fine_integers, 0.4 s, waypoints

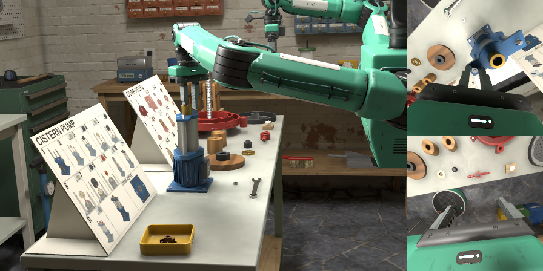R 431 -546 321, 0 0 -100, 0 -100 0, 110. L 643 -34 232, 0 0 -100, 71 71 0, 23. Base. Camera 294 1576 521, 19 -96 -23, -98 -18 -4
43130,-54627,32125,-31394,-5,33,11000,64292,-3370,23155,11998,29027,56,2285,0,0,0

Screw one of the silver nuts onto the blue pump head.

43121,-54601,32139,-31404,-4,36,11000,64328,-3294,23165,10183,29735,80,2312,1,3,0
